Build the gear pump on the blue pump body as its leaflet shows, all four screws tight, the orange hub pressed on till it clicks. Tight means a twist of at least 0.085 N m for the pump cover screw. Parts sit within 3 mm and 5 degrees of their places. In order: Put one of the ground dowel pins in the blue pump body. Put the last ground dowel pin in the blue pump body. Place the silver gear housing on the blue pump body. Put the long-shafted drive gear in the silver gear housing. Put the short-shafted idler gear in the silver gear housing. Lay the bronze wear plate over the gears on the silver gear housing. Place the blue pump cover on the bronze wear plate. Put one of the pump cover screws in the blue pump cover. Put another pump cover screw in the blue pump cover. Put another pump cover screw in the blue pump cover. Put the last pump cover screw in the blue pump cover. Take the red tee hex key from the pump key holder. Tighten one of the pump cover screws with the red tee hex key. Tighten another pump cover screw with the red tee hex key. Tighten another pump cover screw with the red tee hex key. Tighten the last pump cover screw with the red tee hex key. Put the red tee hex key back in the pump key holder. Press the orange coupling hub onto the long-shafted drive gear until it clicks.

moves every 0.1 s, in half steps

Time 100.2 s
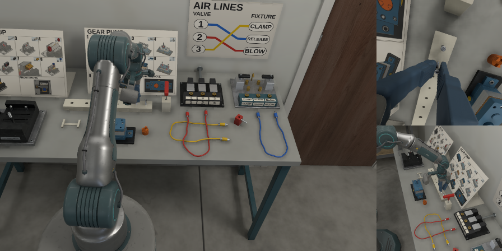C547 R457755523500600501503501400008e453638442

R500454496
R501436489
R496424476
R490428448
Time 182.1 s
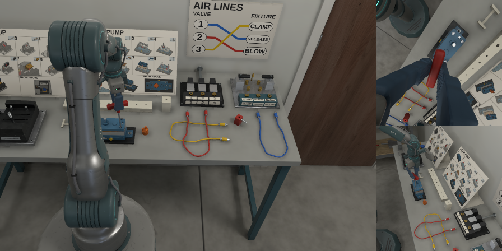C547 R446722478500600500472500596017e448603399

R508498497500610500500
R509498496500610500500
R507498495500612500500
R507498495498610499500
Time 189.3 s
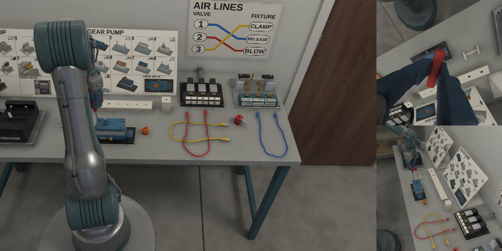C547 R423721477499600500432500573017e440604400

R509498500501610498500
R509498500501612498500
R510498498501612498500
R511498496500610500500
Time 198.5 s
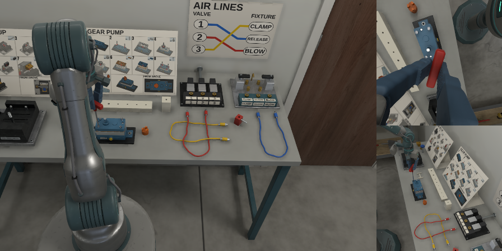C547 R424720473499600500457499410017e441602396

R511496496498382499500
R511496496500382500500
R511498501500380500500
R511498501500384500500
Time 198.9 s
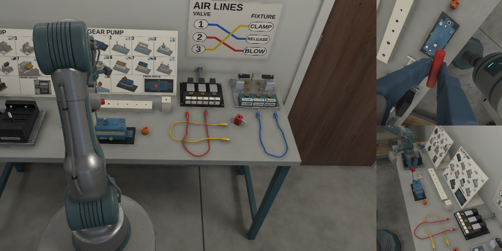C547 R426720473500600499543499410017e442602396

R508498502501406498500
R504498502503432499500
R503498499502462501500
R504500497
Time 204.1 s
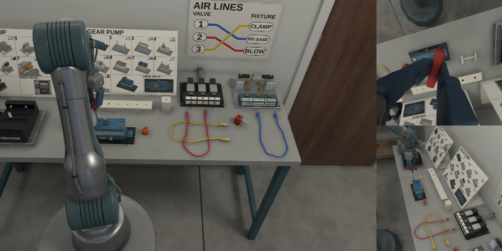C547 R423720476499600500409499541017e440603398

R499498488500382500500
R502498487500380500500
R505496489498380499500
R507496490498382499500
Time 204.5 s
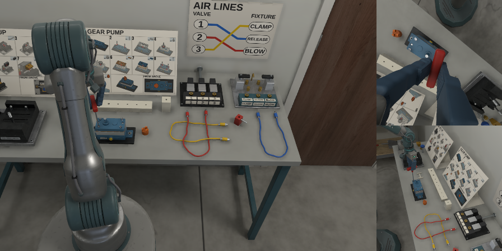C547 R423720474500600500411500455017e441603397

R507496490499382502500
R509498491499380502500
R512498495500380500500
R511498496501382498500
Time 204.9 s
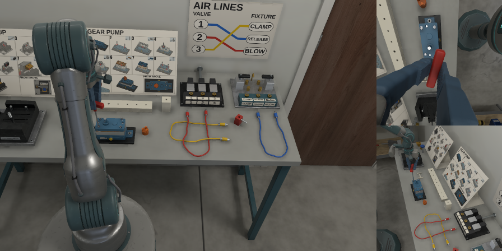C547 R424720473500600499478499402017e441602396

R510496498500382500500
R510496498500380500500
R511496501500384500500
R508498502501406498500
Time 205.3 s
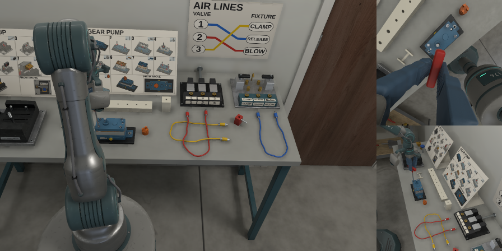C547 R426720473500600499561499421017e442602396

R505498503501432498500
R502500501500462500500
R503500499
R502502496
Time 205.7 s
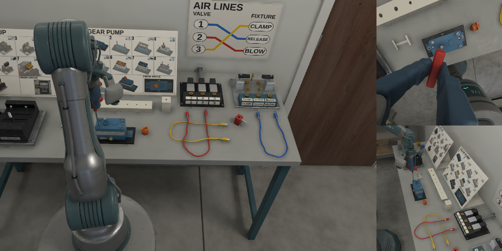C547 R427720474501600499583499445017e442603397

R502504496502500501500
hold
R502500496
hold
hold
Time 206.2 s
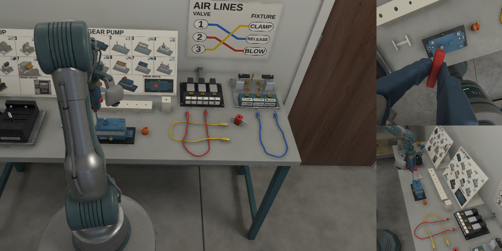C547 R427721474500600500583500445017e442603397

R500496496498524499500
R498496495498552499500
R497498492500584500500
R496498491500606500500
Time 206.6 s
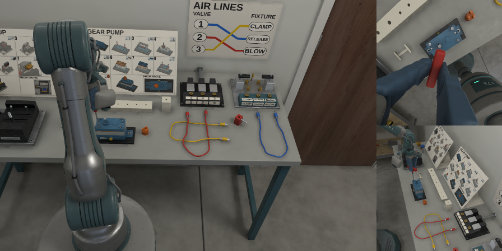C547 R426721474501600500559499419017e441603397

R494498495500616500500
R493498496497618501500
R494498499499618502500
R494498499500620500500
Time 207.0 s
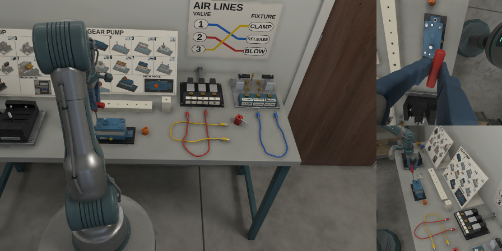C547 R424721473500600499476499403017e441603397

R493498501501620498500
R495498502501618498500
R496498503502618501500
R499498506502620501500
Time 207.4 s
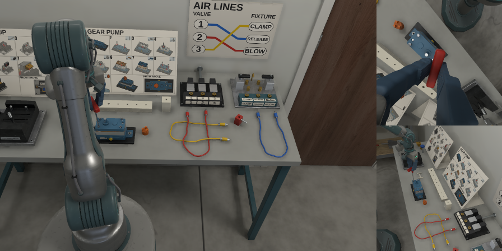C547 R423721474500600499410500457017e440603398

R501498507500620500500
R501498507500620500500
R504498504501620498500
R504498504501618498500
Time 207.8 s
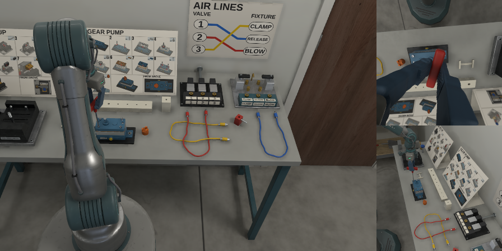C547 R423721476499600499410500544017e440604400

R507498504501618498500
R508498502501620498500
R511498501501620498500
R512498499501618498500
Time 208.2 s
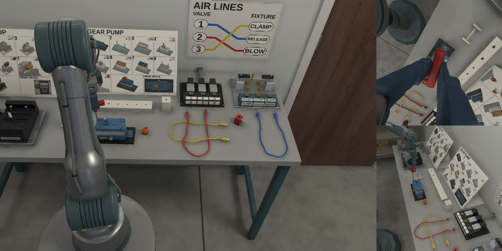C547 R424722478500600500477500597017e441604400

R511498496501618498500
R512498495501620498500
R510498494499620497500
R508498493498616499500
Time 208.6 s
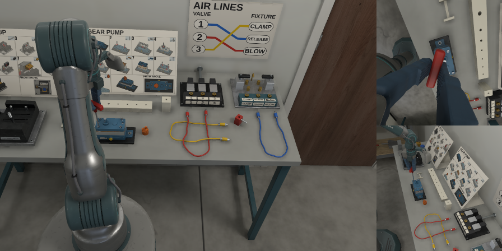C547 R426722477500600501552500585017e441604400

R506498492499594497500
R504496491501568498500
R503492495500536500500
R504488497498508499500
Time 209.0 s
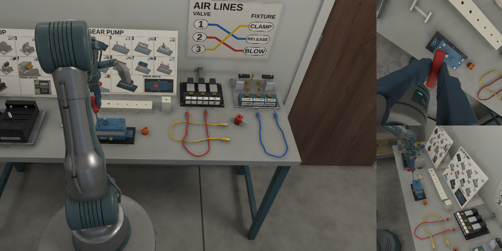C547 R427721476500600501593500538017e442603398

R500488500498476499500
R497494501500448500500
R496496503500418500500
R496496503500394500500
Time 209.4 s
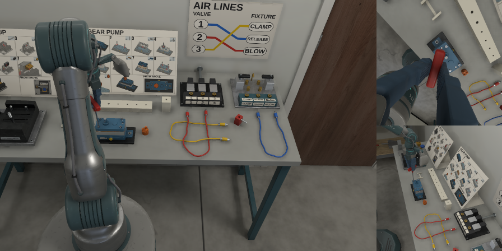C547 R426720477501600500574500568017e441603399

R495498502501384503500
R493498501501382503500
R492496498501382503500
R493496496502382501500
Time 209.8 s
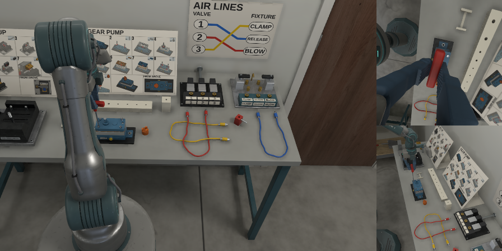C547 R425720478500600500495500600017e441604399

R494496495501382503500
R493496492499382502500
R494498490499382502500
R496498489500380500500
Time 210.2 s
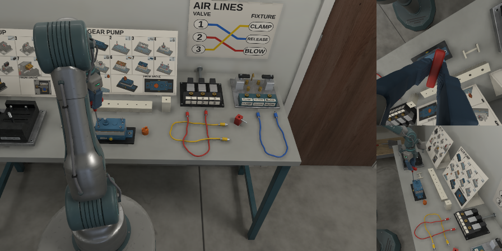C547 R423720477500600500427500569017e440603399

R499496488500380500500
R499496488499382502500
R502498487499382502500
R505498489500380500500
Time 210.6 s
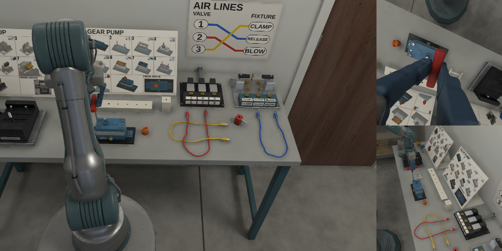C547 R422720475499600500403499476017e441603398

R507498490500380500500
R507496490498382499500
R509496491498382499500
R510498494500380500500
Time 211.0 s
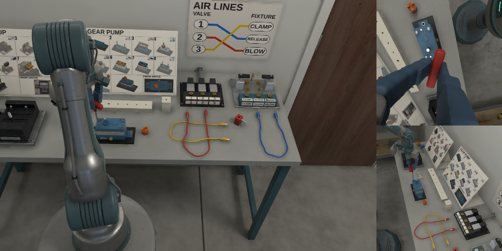C547 R423720473500600499447499415017e441602397

R511498496500380500500
R512496499500382500500
R511496501500382500500
R511498501500384500500
